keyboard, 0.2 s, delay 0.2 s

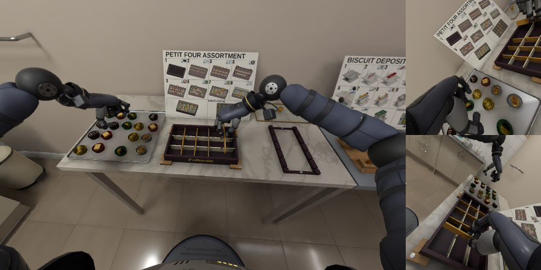R 83 404 369, -8 100 -5, -99 -7 13, 0, tips 15 40 124, 24 52 125, 6 54 125, -10 43 56, -22 42 51. L -312 363 394, 0 100 0, -48 0 -88, 29, tips 16 -16 107, 16 -77 108, 6 -44 74, -10 -40 66, -21 -39 60. Base. Head 2 48. Camera 485, 0 74 67, 100 0 0

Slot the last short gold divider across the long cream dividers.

R> a1 f1 L> x1
